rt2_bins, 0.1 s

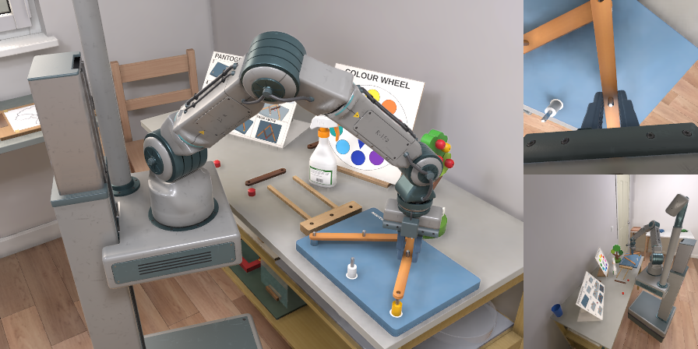R 504 -266 85, 0 0 -100, 81 -58 0, 20. Camera 1 -1087 852, 19 83 -52, 97 -25 -4

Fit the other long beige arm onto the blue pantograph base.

0 128 128 127 128 128 128 255
